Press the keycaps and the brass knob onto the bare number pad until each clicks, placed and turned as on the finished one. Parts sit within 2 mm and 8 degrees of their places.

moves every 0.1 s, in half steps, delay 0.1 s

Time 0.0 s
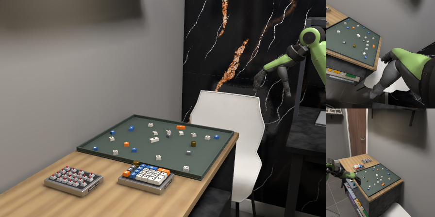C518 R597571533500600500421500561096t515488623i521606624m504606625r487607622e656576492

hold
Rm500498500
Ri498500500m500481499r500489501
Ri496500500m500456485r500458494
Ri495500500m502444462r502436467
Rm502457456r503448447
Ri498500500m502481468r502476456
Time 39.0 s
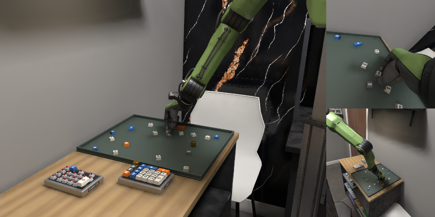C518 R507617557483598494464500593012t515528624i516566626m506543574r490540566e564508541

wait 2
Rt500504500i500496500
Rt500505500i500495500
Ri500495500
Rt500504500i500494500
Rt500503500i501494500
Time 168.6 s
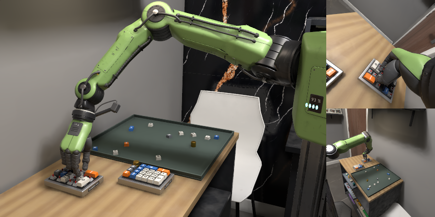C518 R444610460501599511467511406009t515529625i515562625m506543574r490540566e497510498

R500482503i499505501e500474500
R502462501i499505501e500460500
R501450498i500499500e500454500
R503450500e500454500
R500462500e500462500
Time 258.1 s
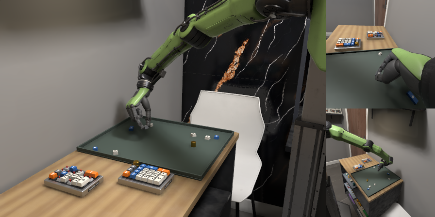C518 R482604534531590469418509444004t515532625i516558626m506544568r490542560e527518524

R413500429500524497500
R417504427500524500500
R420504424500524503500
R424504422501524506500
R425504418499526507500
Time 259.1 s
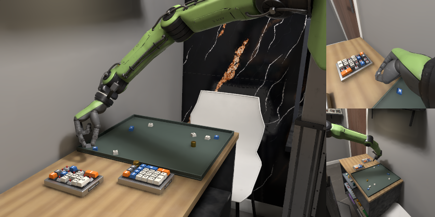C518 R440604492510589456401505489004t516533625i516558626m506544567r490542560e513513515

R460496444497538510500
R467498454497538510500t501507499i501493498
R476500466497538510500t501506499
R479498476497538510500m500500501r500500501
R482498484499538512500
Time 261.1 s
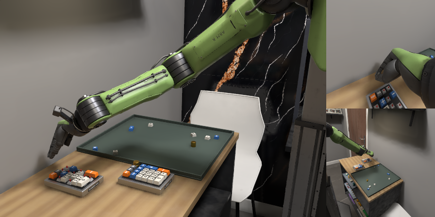C518 R420602473450586493473491596004t516532625i516558626m506544568r490542560e513544489

R506486487494536488500
R507484488494536488500
R507480491494536488500
R511480493494536488500
R512480497494538488500
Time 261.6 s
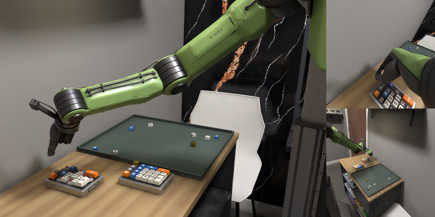C518 R422598470459591504505497600004t516532625i516558626m506544568r490542560e506545474

R514478498494538488500
R516478500496536489500
R518478499496534489500
R518482499496528489500
R514486498497520490500
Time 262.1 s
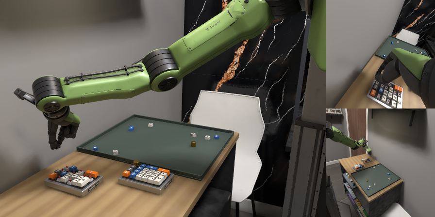C518 R426593470472595512538499593004t516532625i516558626m506544568r490542560e499539463

R508492499498512496500
hold
R502500501500500500500
hold
hold
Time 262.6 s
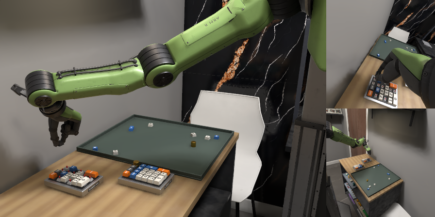C518 R428591470477596513547499588004t516532625i516558626m506544568r490542560e497536460

R500508500e500508500
R500526500e500524500
R500542500e500540500
R500550500e500548500
R500554500e501548498
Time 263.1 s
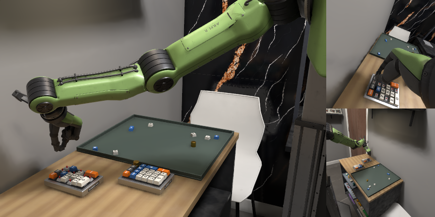C518 R428596470477596513547499588004t516532625i516558626m506544568r490542560e497540460

R500552500e501546498
R500540500e500544500
R500524500e500536503
hold
hold
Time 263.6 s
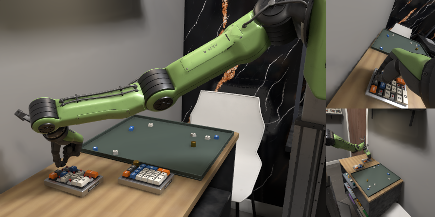C518 R428608470477596513547499588004t516532625i516558626m506544568r490542560e497552460

hold
hold
hold
R502504497502496501500
R504506495502492501500
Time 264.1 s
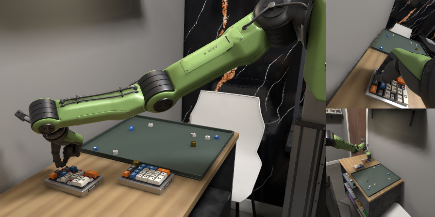C518 R428608470477596513547499588004t516532625i516558626m506544568r490542560e497552460

R502506497
R500506500t500507498i501494498
hold
hold
hold
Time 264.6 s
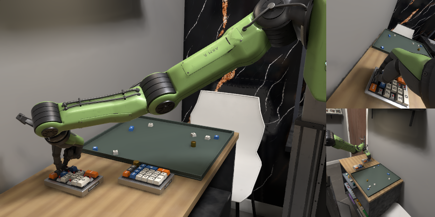C518 R428610469476596513544499590004t516533625i516558626m506544568r490542560e498554461

hold
R502500501500502497500
R502498501
R500498500
hold
hold
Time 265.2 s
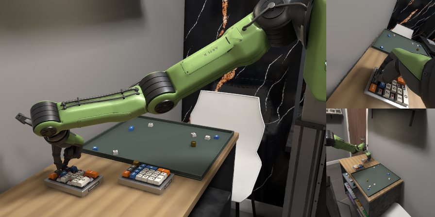C518 R429609469477597513544498590004t515533625i516559626m506544568r490542560e498554460

hold
R498500499498502499500
hold
R498500499500500500500
R501500498
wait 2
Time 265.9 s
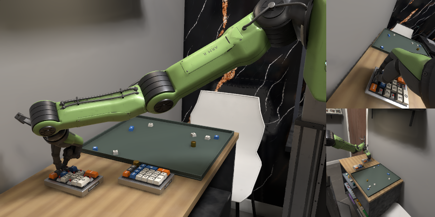C518 R428609469478597512545499589004t515533625i516559626m506544568r490542560e498553460

hold
Rt500503499i500497499
Rt500501500i500499500
Rt500498500i500501500
Rt500497500i500503500
Rt500496500i500504500
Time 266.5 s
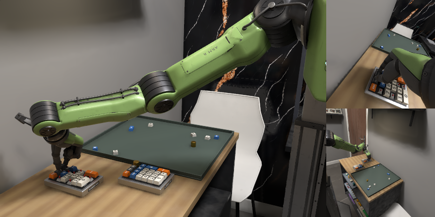C518 R428610469478597512545499589006t515531625i516560627m506544568r490542560e498553460

Rt500495500i499507500m500500502r500499502
Rt500499499i499505499r500499504
Ri499502499m500500502r500499504
Rm500500502r500500504
Rt500501500m500500502r500500502
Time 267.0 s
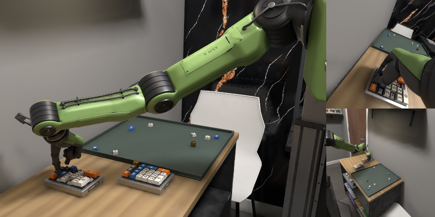C518 R428610469478597512545499589011t515528624i515565626m506544570r490541564e498553460

Rm500500502
Rm500500502r500500501
R500498500i500499500m500500502
R500494500m500500502
Rm500500502
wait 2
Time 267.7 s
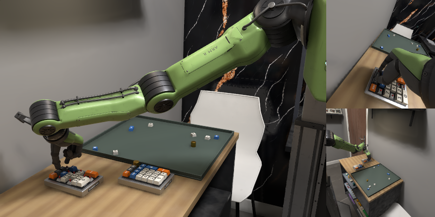C518 R428609469478597513545499589010t515529624i515565626m506543574r490541566e498553460

R494498495493514502500
R487496490486528504500
R484496485484530508500
R487498487488526509500
R493498492492514507500
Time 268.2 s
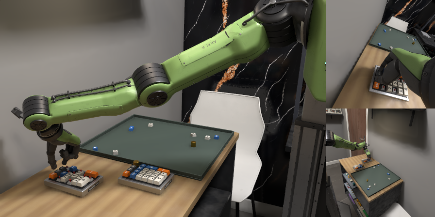C518 R426608467477597509558507581010t515529624i515564626m506543574r490541566e493546454

hold
R500500500
R500500500500500500500
hold
R500500500
R500506500e500508500
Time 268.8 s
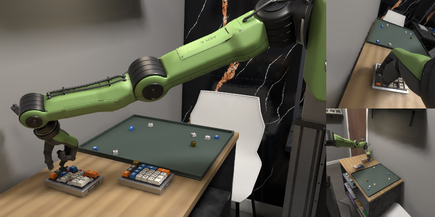C518 R425608466475596507563511577010t515529624i515564626m506543574r490541566e492542452

R500516500e500516500
R500520500e500520500
hold
Ri500503501
Ri499503501
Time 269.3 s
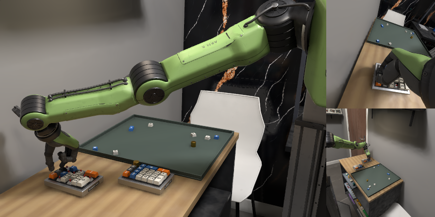C518 R425610467475596507563511577009t515529624i516562625m506543574r490541566e492545452

Ri499504501
hold
Ri499504501
R498504499i499505501e500490497
R498486499e500474497
R498468499i499505501e500460497
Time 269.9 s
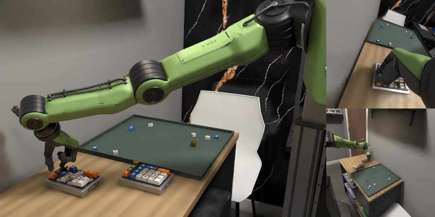C518 R425609466475597507563511577010t515529624i515565625m506543574r490541566e492545452

R500452500i500500501e500456500
R503448500i500498500e500456500
R501458498e501456498
R500478500e500470497
hold
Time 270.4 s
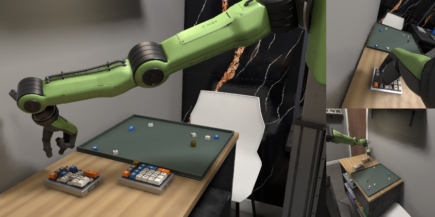C518 R425598466475596507563511577011t515529624i515565626m506543574r490541566e492534452

hold
hold
hold
R496500502502492501500t500499500i500501499
R489502504503482502500
